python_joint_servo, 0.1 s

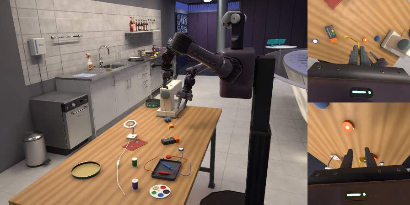R joints 79 66 -98 122 -49 -9 54, 432 -148 955, 22 40 -89, -97 12 -19, 30. L joints 125 31 -108 108 -66 19 16, 492 46 1165, 21 -21 -95, 39 -88 28, 5. Torso joints 805. Base. Camera -7 1547 1531, 34 -89 -29, -94 -35 -3
right.servo_j([1.385, 1.150, -1.715, 2.126, -0.860, -0.162, 0.937])
right.gripper.move(0.030)
left.servo_j([2.189, 0.544, -1.882, 1.889, -1.149, 0.334, 0.272])
left.gripper.move(0.005)
torso.move(0.805)
base.move(0.000, 0.000, 0.000)

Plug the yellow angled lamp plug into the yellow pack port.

right.servo_j([1.385, 1.155, -1.715, 2.133, -0.860, -0.165, 0.938])
left.servo_j([2.192, 0.547, -1.880, 1.897, -1.151, 0.332, 0.277])
left.gripper.move(0.000)
